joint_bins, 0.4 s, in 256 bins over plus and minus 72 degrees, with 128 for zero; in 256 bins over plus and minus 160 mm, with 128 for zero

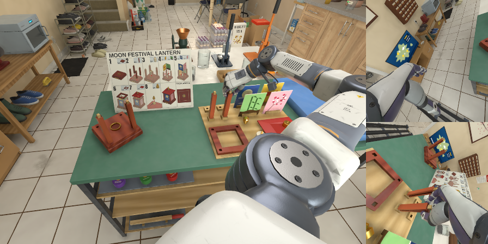R joints 99 112 -105 74 127 -62 -102, 316 -728 153, 26 -27 -93, 71 70 -1, 6, tips 15 32 124, 16 61 125, 7 44 68, -10 40 62, -21 39 57. L joints 81 25 -68 101 49 -96 65, 594 52 273, 0 0 -100, -100 0 0, 96, tips 15 12 123, 21 -106 124, 4 -106 125, -13 -107 122, -28 -104 102. Torso joints 725. Base. Head -54 44. Camera 98 -67 620, 42 -58 -69, -81 -58 0

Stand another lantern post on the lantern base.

125 128 140 129 124 121 134 0 127 119 131 127 136 131 128 128 126 128 128 126 128 129 125 128 128 128 128 128 128 128 255 128 128 128 128 128 128 128 128 128 128 128 128 128 128 128 128 128 128 128 128 128
